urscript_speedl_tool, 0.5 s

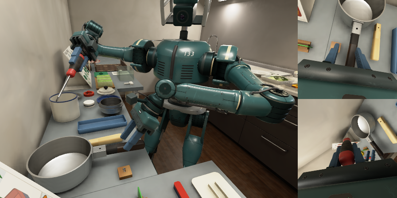R -256 131 581, -11 55 -83, 26 82 51, 29. L -62 334 421, -57 80 -20, -33 0 95, 46. Base. Camera 1280, 1 40 92, 100 -3 0

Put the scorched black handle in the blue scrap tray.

speedl(in_tool([0.000, 0.000, 0.000, 0.00, 0.00, 0.00]), a=5) # right
rq_move(252) # right
speedl(in_tool([-0.010, 0.031, -0.007, 0.00, 0.14, 0.00]), a=5) # left
rq_move(149) # left
set_base([0.000, 0.000, 0.000])
